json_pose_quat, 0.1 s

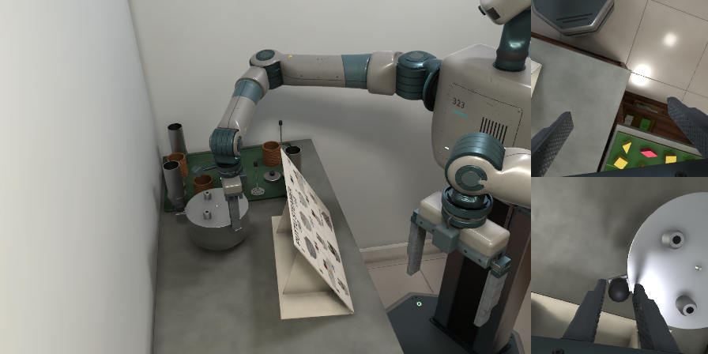R 583 -409 139, 0 0 -100, -40 -92 0, 37. L 548 251 399, 0 0 -100, 0 100 0, 128. Base. Camera 1094 558 1050, -44 -69 -58, -82 57 -5
{"right": {"position": [0.583, -0.409, 0.139], "rotation": [0.001, 0.979, -0.206, -0.001], "gripper": 0.037}, "left": {"position": [0.548, 0.251, 0.399], "rotation": [0.001, 0.000, -1.000, 0.000], "gripper": 0.128}, "base": [0.000, 0.000, 0.000]}

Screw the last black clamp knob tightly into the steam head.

{"right": {"position": [0.584, -0.408, 0.137], "rotation": [0.001, 0.991, 0.133, -0.001]}, "left": {"position": [0.548, 0.251, 0.398]}}
